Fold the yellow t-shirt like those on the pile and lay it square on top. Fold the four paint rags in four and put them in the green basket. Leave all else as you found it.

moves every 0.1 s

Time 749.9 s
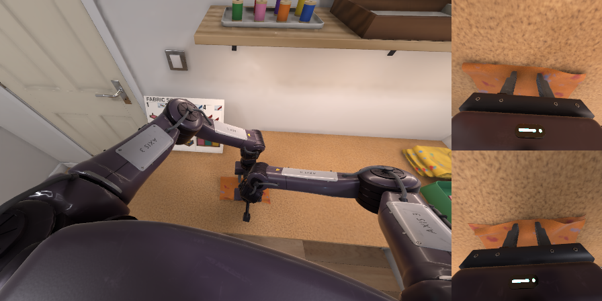C553 R528679314501598521400500508034e593579284 L530679336498599483600500492042e476564324

R499504499 L499502499499500500508
hold
L499502499500500500500
L498502499
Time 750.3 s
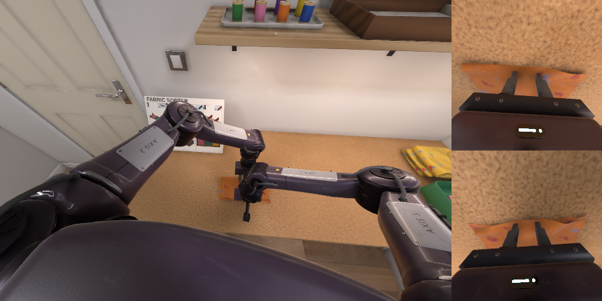C553 R528679315501598521400500508034e593579285 L530679336499599483600500492040e476565324

hold
hold
hold
R499504499500500500495 L498502499500500500495
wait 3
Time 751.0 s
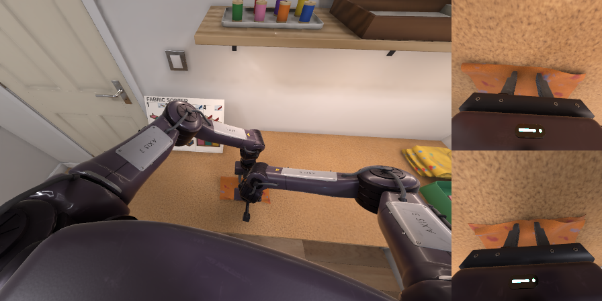C553 R528679315501598521400500508030e593579285 L530679336499599483600500492036e476565324

R500504499
L499502499
R501504499500500500496 L499502499500500500495
L500502499
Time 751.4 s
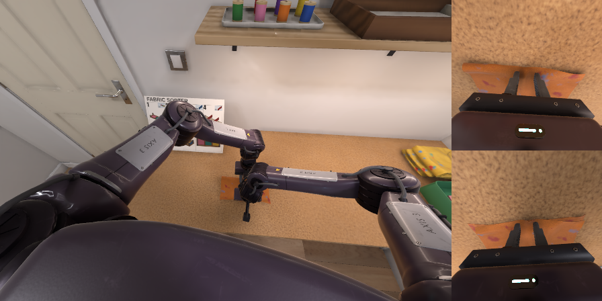C553 R528679315501598521400500508026e594579285 L530679336499599483600500492031e476565324

R502504499500500500495 L500502499500500501494
L500502499
R503504499499500500495 L500502499500500500495
L501502499
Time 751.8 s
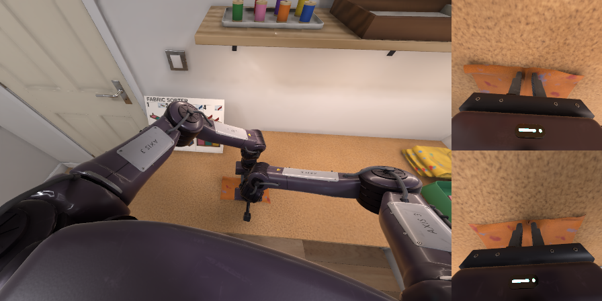C553 R529679315501598521400499508018e594579285 L531679336499599483600500492021e477565324

R503504499500500499495 L500502499500500500494
L501502499
R503503498500500500496 L500502499500500501495
R504503498 L500502499
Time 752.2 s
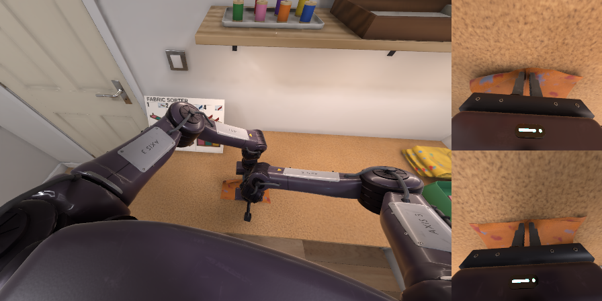C553 R529679315501598521400499508009e595579284 L532679336498599483600500492010e478565323

R504503498499500499497 L500502499500500500497
R504503497499500499500 L501502499
R503503497 L501502499500500500495
R504503497
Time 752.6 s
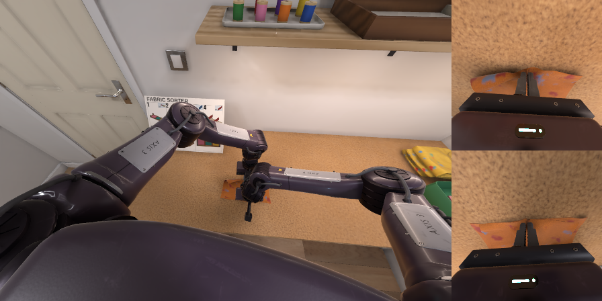C553 R530679315501598521400499509004e595579284 L532679336498598483600500492003e479565323

L502501499
R504503497
R504503497
hold
hold
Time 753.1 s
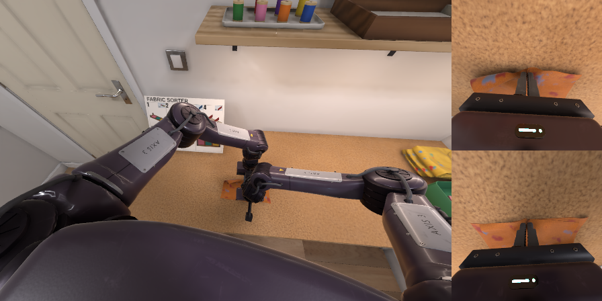C553 R530679315501598521400499509004e596578283 L532679335498598483600500492003e479565323

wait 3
L501501499500500500510
L500501500
hold
L499502500500500499517
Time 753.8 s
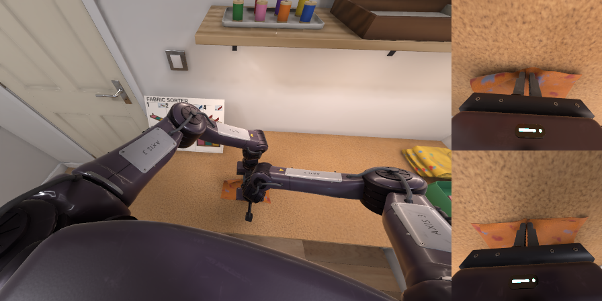C553 R530679315501598521400499509004e596578284 L532679336498598482600500492015e479565323

hold
L498502499501500500507
hold
L498502499500500500507
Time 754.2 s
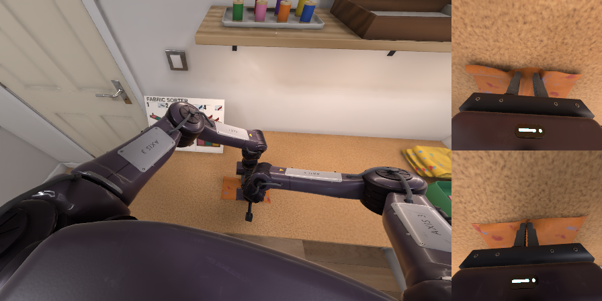C553 R530679315501598521400499509004e596578283 L532679336498599483600500492032e478565323

hold
L498502500500500500507
hold
L498502499
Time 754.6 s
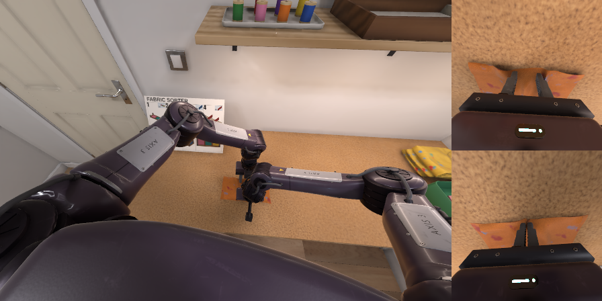C553 R531679315501598521400499509004e596578284 L531679336499598483600500491039e477565323

hold
L498501500
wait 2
L498500499
L498499500
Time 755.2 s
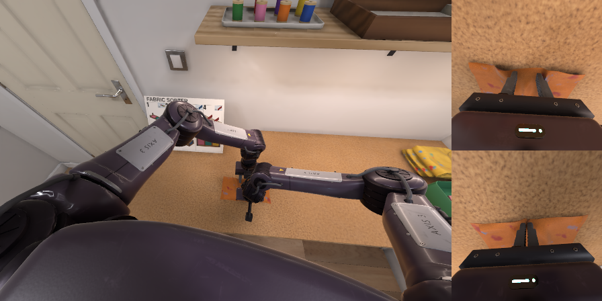C553 R530679315501598521400499508004e596578283 L531679335499598483600500491040e476565323

L499497501
L499494501
L500493501
L500494502
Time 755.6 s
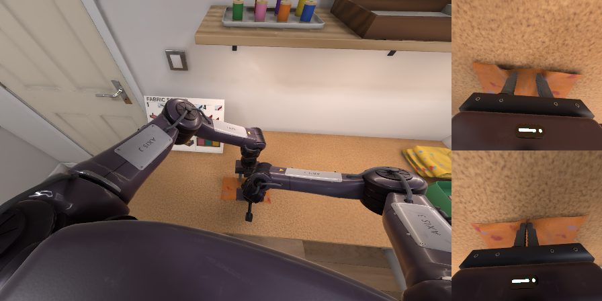C553 R530679315501598521400499508003e596578283 L531677336499598483600500492040e476564324

L500495503
L500496504
L500498503
L500499501
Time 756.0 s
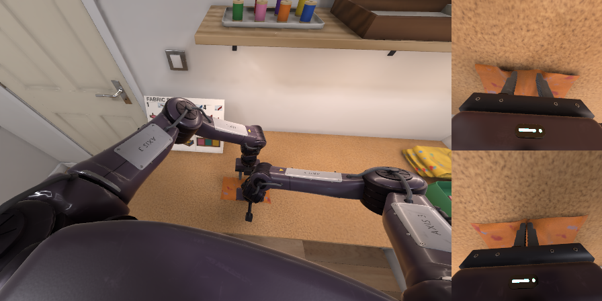C553 R530679315501598521400499508003e596578283 L531676338499598483600500492040e476563324

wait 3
L500500499
L500502500
L500504500
L500505499
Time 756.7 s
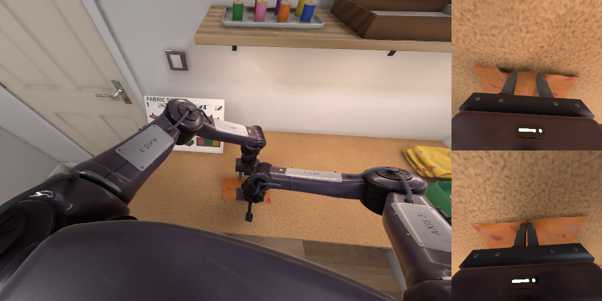C553 R530679315501598521400499508003e596578283 L531677338499598483600500492040e477564323

L500506499
L499506500
L499504500
L499502500
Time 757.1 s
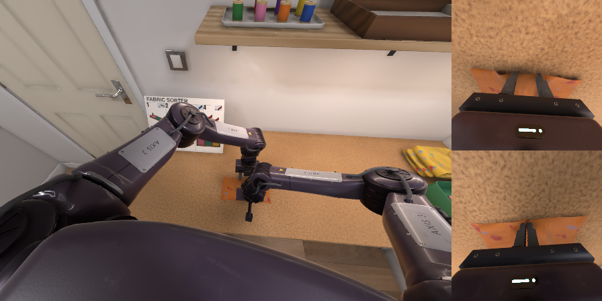C553 R530679315501598521400499508003e596578283 L531679339499598483600500492040e478566323

hold
hold
hold
L499502499500500501496
hold
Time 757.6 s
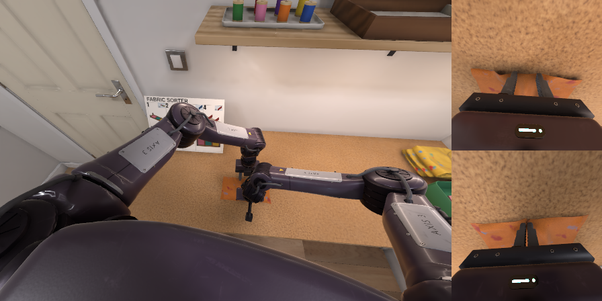C553 R531679315501598521400499509003e596578283 L531679339499598482600500491040e479566323

hold
hold
hold
hold
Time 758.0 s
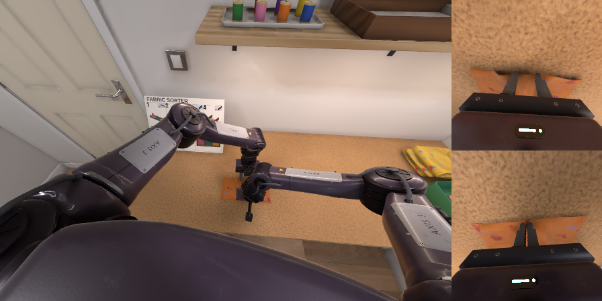C553 R530679315501598521400499508003e596578284 L531679339499598483600500491036e479566323

L499502499500500501495
hold
L499502499500500501495
L500502499
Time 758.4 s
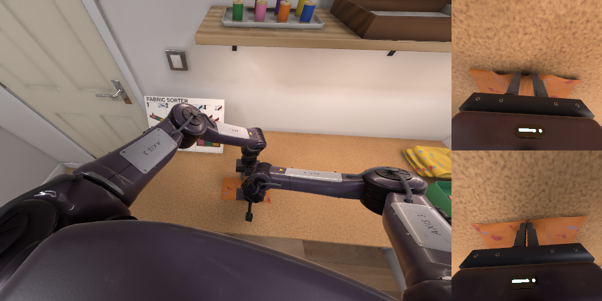C553 R530679315501598521400499508003e596578284 L532679339499598482600500491026e479566322

L500502499501500501495
hold
L500502498500499501495
hold
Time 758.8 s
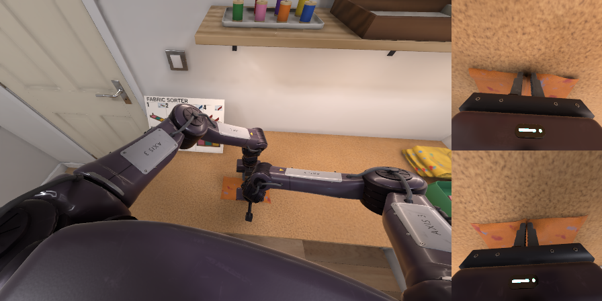C553 R530679315501598521400499508003e596578284 L532679339499599483600500492016e480566322

L500502498500500500494
hold
L500501498500500501497
L501501498
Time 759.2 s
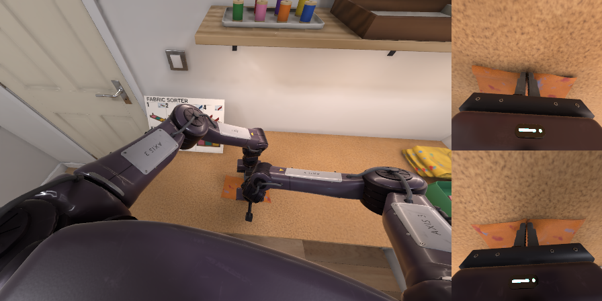C553 R530679315501598521400499508003e596578283 L533679339499599483600500492004e480566322

L501501498500500500495
hold
L501501498
hold
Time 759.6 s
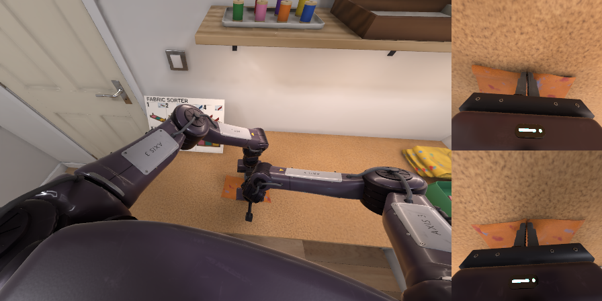C553 R531679315501598521400499508003e596578283 L533679339499599483600500492003e481566322

L501501498
hold
L501501498
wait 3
R502502497 L501500498
R502501497 L501499498
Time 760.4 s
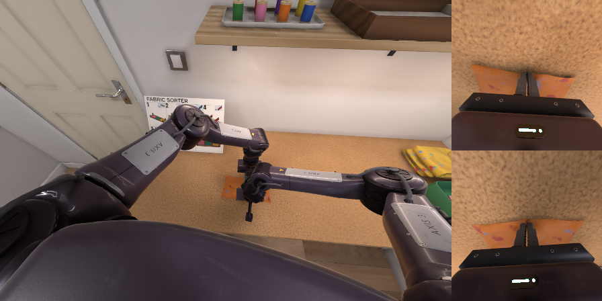C553 R531679314501598521400499508003e596578283 L533679339499599483600500492003e481566321

R502499498 L500497499
R502497498500500499495 L500495499
R501494498 L499493499
R499491498 L499490499
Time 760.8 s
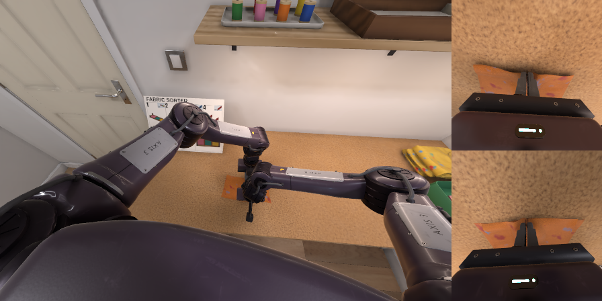C553 R531677314502598521400500508003e596578283 L533677338499599483600500492003e480565322

R499489499 L499488499
R499488500501500500500 L498488498
R500487500e502491503 L498487499500500499500
R500486500 L498486499
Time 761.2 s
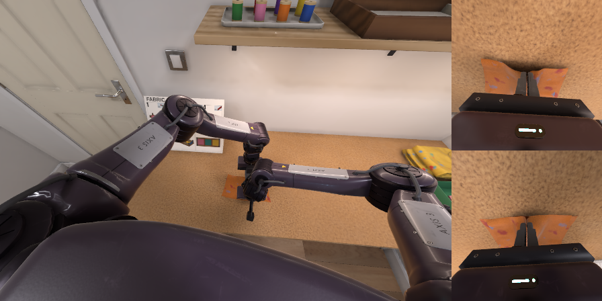C553 R531672314502598522400500508003e597575284 L533672338499599483600499492003e477561324

R499486500 L498486499
R499486499 L499485499
R500485499501500500500 L499485499
R500484500501499500500 L498484499500499499500
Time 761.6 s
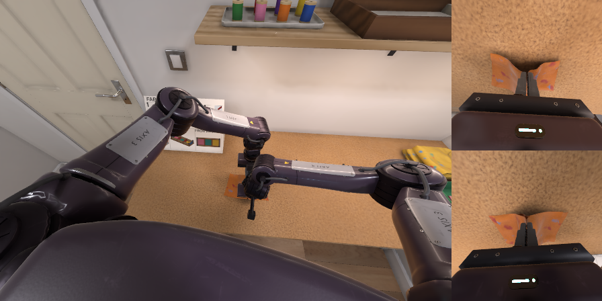C553 R531666314502597522400500508002e598573284 L533666338500599483600499492003e475557325

R500483500501496500500 L498483499500496498500
R500483500501494500500 L497483500500494498500
R501482500502493500500 L496482500501493498500
R502481501502493500500 L496481500501493498500
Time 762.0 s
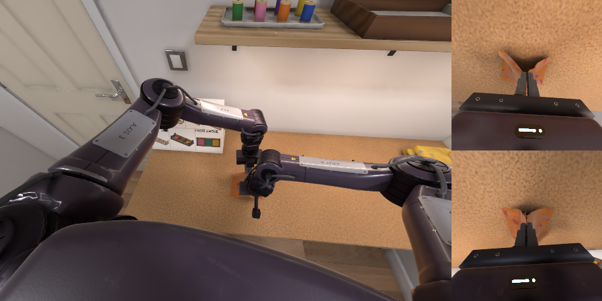C553 R531659315500597525400499500002e601569284 L532659339504599484600496500003e468553327

R502480501501493500500 L496480500501493498500
R502480501501493500500e507484500 L495479501501493498500
R502480501502493500500e507485499 L494479501501493498500
R502480502502493500500 L494480501501493498500
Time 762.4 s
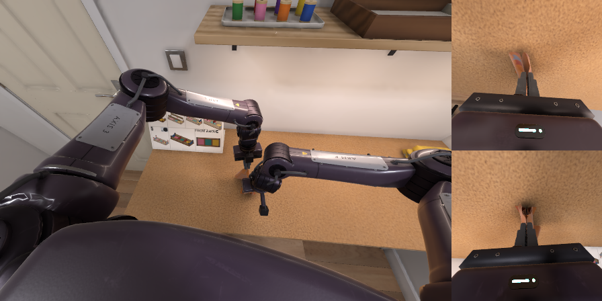C553 R533648316496596527401499488002e604562283 L530648340509599487599492512002e460549329

R501480502501491500500 L494481501501491498500
R501480502501490500500 L494480501502490498500
R500480504501489500500 L493480502502489498500e482490501
R500481505501489500500 L493480502502489498500e483490500
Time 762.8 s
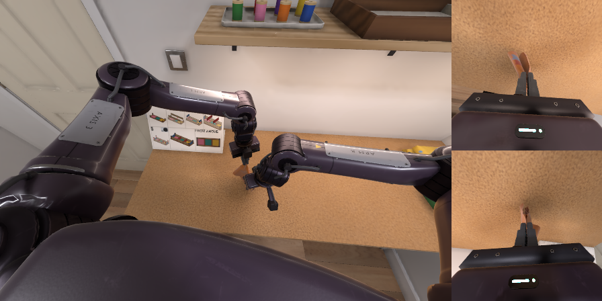C553 R533640318492596527404500473002e608558281 L527640341514599491596489527002e451545329

R501480506501489500500 L492480503502489498500e483492499
R501480506501489500500 L491481502501489498500
R501481506501490500500 L492481503501490498500
R500483505501491501500 L493483503502491498500
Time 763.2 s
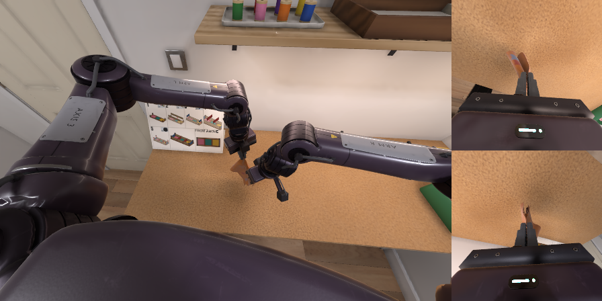C553 R534631321487595527409500458002e611553279 L524631343518598496590485541002e443541329

R500487505501492501500 L494486502502492499500
R500490504501494500500 L495489501501494499500
R500493502500496500500 L497493500500496499500
R500495501500498500500 L498496500
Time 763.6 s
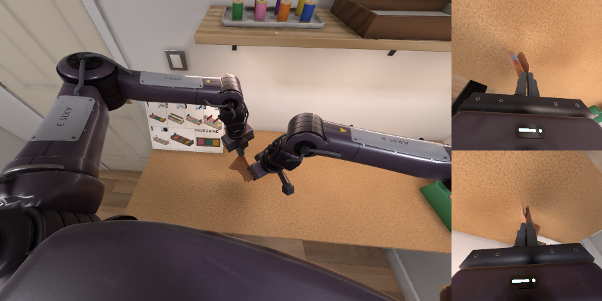C553 R534628322484595527413500451002e612551278 L522627344520598499586483548002e438540328

L499498500500499500500
hold
hold
hold
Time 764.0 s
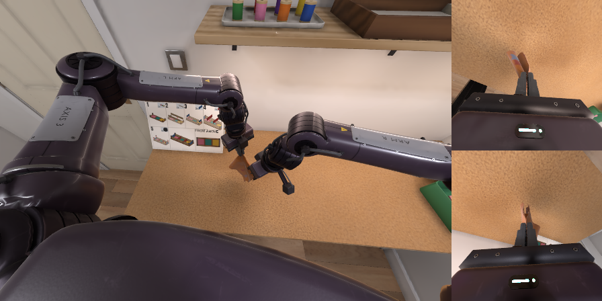C553 R534627323484595527413500451002e612550278 L522627344520598499586483549002e438540328

hold
L500499498
L500500498
hold
hold
L500499499
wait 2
B500498499
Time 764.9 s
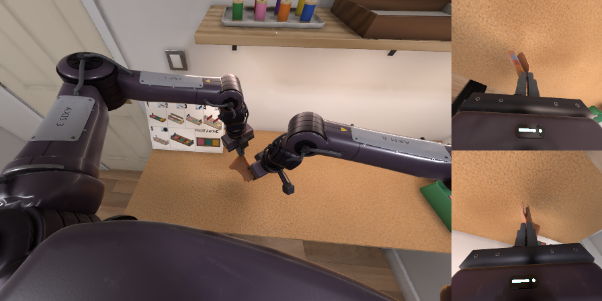C553 R534627323485595527413500451002e612550278 L522627344520598499586483549002e438540328

B502492497
B504484493
B506475489
B508467486
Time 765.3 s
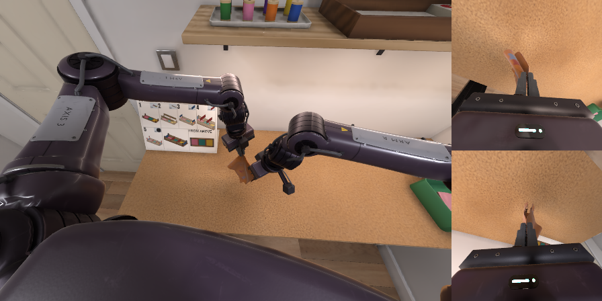C553 R535627323485595527413500451002e612550278 L523627344520598499586483549002e438540328

B510460483
B511454480
B512449477
B513445476
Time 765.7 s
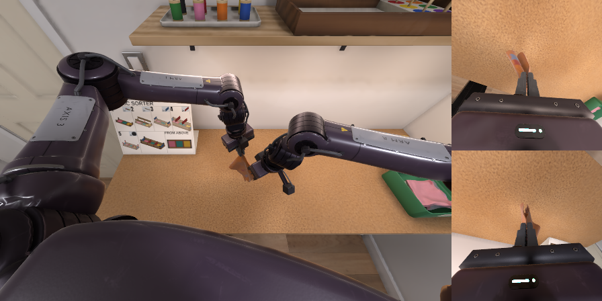C553 R534627322485595527413500451002e609550279 L522627343520598499586483549002e435540327

B514441474
B514438473
L502499498501500500500 B514436472
L501499498 B514436472
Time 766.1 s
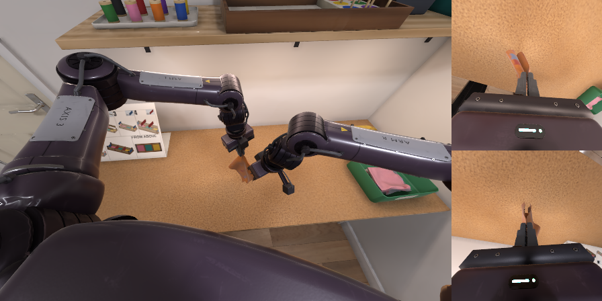C553 R534627322484595527413500451002e608550279 L522627343520598500586483549002e434540327

B514438473
B514440474
B513443475
B512447477
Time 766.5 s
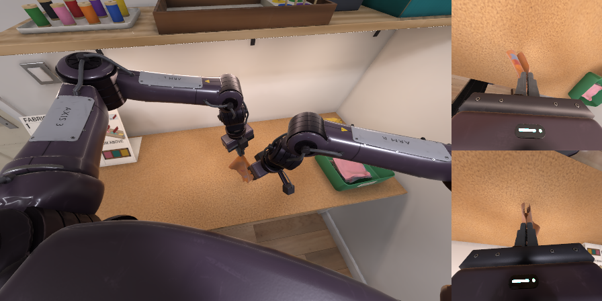C553 R534627322484595527413500451002e608550279 L522627343520598500586483549002e434540327

B511453479
R498499499 B510459482
B508465485
B507473488
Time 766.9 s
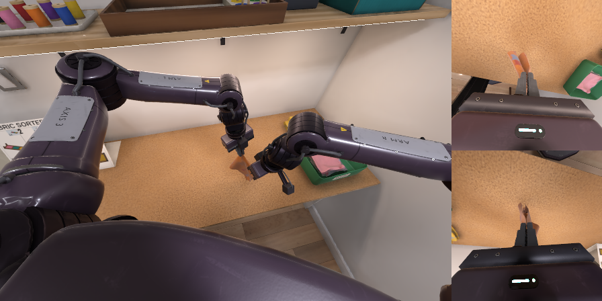C553 R533627322484595527413499450002e609550279 L521627343520598500586483549002e435540328

B505481491
B503490495
B502495498
B506493495
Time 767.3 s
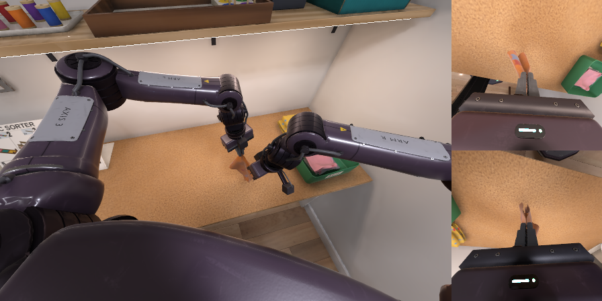C553 R534627323484595527413500450002e612550279 L522627344520598500586483549002e437540328

B514485488
B522475479
B529466473
B534459468
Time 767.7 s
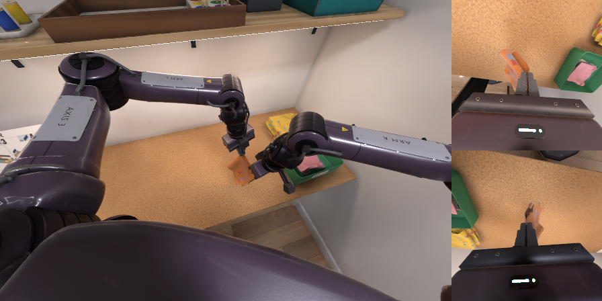C553 R536627323485595527413500451002e615550278 L524627344521598500586482549002e442540329

B538455464
B540453462
B540452462
B539453463
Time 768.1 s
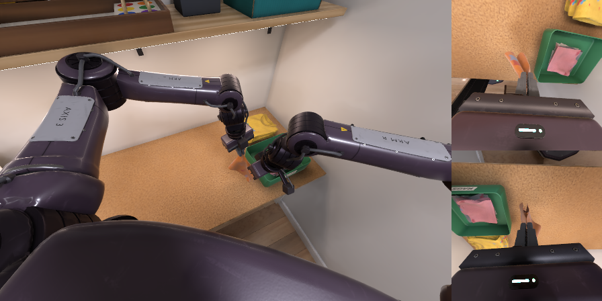C553 R534627322484595527413500451002e609550278 L522627343520598500586483549002e434540325

B536457465
B532461468
B527468473
B521476480
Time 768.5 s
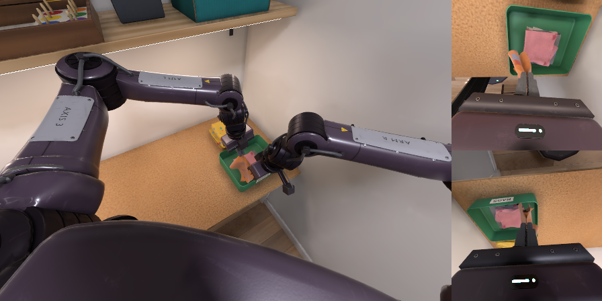C553 R533628322484595527413499451002e609550277 L521627343519598500586483549002e434540326

B513485487
B506493495
hold
hold
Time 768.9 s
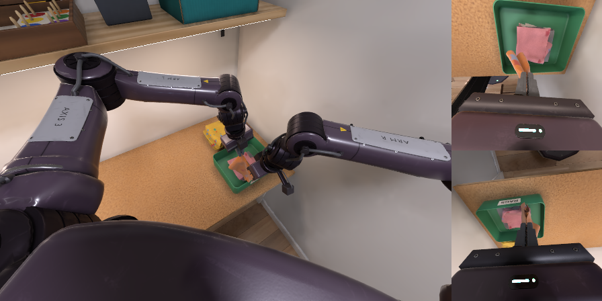C553 R533627322484595527413500450002e612550278 L521627343520598500586483549002e437540328

hold
hold
hold
hold
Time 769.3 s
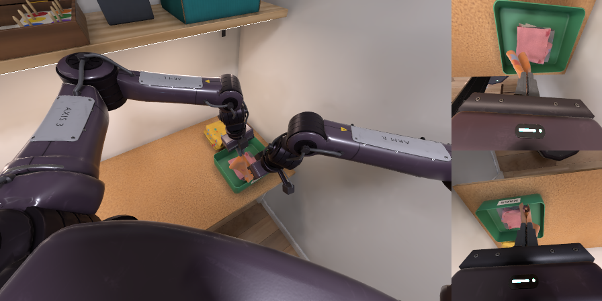C553 R534627323484595527413500451002e612550278 L522627344520598500586483549002e438540328

hold
hold
hold
hold
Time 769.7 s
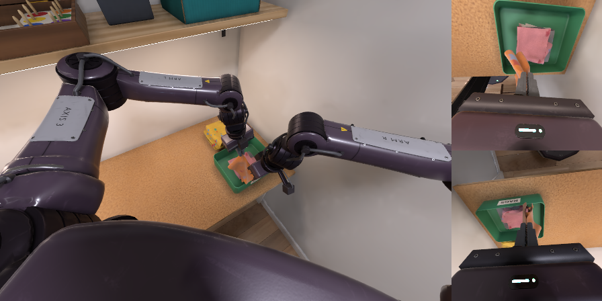C553 R534627323484595527413500451002e613550278 L522627344520598500586483549002e438540328

hold
hold
hold
hold
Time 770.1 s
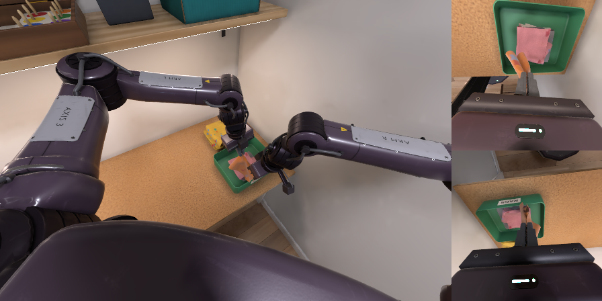C553 R534627323484595527413500451002e612550278 L522627344520598500586483549002e438540328

hold
hold
hold
hold
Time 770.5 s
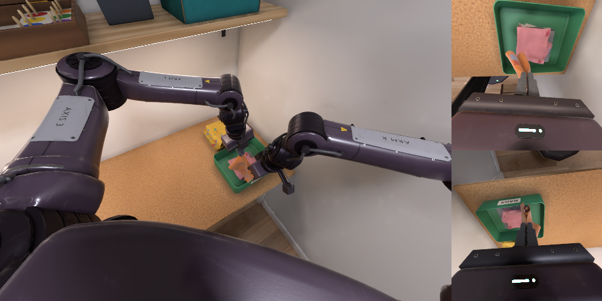C553 R534627323484595527413500451002e612550278 L522627344520598500586483549002e438540328

hold
hold
hold
hold
